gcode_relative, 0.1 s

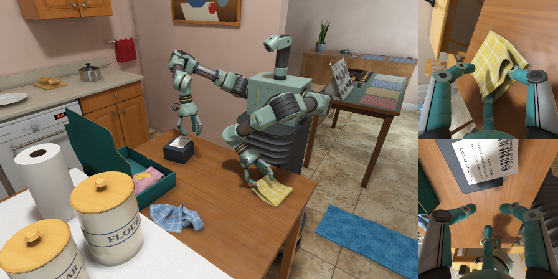R 438 -242 157, 1 18 -98, -86 50 9, 49, tips 0 -33 147, 28 16 146, -28 16 146. L 427 150 39, 10 78 -61, 82 -42 -39, 55, tips 0 36 147, 31 -18 146, -31 -18 146. Base. Camera 1215 463 710, -69 -53 -50, -61 80 -1

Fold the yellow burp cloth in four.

T1 G91 G1 X0.0 Y0.0 Z0.0 A0.0 B0.0 C0.0 S49.7
T2 G91 G1 X-1.1 Y-7.0 Z0.9 A0.0 B0.0 C0.0 S56.0
